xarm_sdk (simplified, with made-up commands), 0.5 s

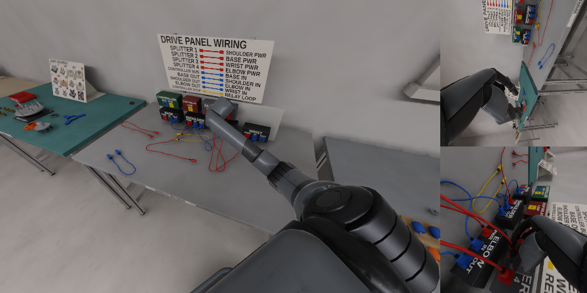R 721 -397 150, 33 -69 -64, 86 51 -11, 3, tips 17 31 108, 25 54 109, 6 45 63, -14 43 56. L 516 392 286, 66 41 -64, -64 74 -19, 15, tips 17 -24 123, 25 -69 125, 6 -44 75, -13 -40 66. Base. Head -31 44. Camera 120 -41 597, 62 -37 -69, -51 -86 0
right.set_servo_cartesian([720.6, -397.2, 150.0, -170.5, 49.5, 127.9])
right.set_gripper_position(23)
right.move_thumb(17.4, 30.7, 107.8)
right.move_index(24.6, 54.4, 109.1)
right.move_middle(5.6, 45.0, 63.2)
right.move_ring(-13.5, 42.6, 56.2)
left.set_servo_cartesian([516.4, 392.0, 285.6, -163.7, 48.5, -126.9])
left.set_gripper_position(134)
left.move_thumb(17.1, -24.5, 123.2)
left.move_index(25.5, -68.6, 124.9)
left.move_middle(5.6, -43.7, 74.9)
left.move_ring(-13.1, -40.4, 66.2)
base.move(0.0, 0.0, 0.0)
head.move(-31.0, 44.0)

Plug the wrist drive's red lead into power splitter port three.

right.set_servo_cartesian([727.2, -409.1, 148.9, -170.4, 49.5, 127.9])
right.set_gripper_position(0)
right.move_thumb(23.4, 61.7, 88.8)
right.move_index(22.6, 27.4, 83.1)
right.move_middle(5.6, 45.0, 63.7)
right.move_ring(-13.5, 42.6, 56.0)
left.set_servo_cartesian([516.8, 391.3, 285.6, -163.8, 48.5, -127.0])
left.set_gripper_position(137)
left.move_thumb(17.1, -24.3, 123.2)
left.move_index(25.1, -68.6, 124.9)
left.move_middle(5.6, -43.3, 74.3)
left.move_ring(-13.2, -40.7, 66.6)
base.move(-0.1, 0.0, 0.0)
